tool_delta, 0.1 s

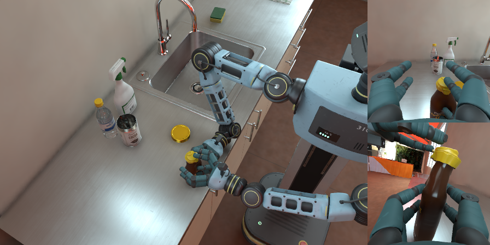R -2 1049 551, -62 -7 -78, -75 -23 62, 27, tips 19 -11 128, 19 32 133, -19 25 131, -19 -19 130. L -19 931 508, -85 1 52, 52 0 85, 65, tips 19 41 131, 19 -41 131, -19 -41 131, -19 40 132. Camera 1138, -4 81 58, 100 4 0

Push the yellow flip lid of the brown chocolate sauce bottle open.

R492497498501498499485t499509496i500459484m500469487r500525489 L503499502501500499501t500500500i500500500m500500500r500501500
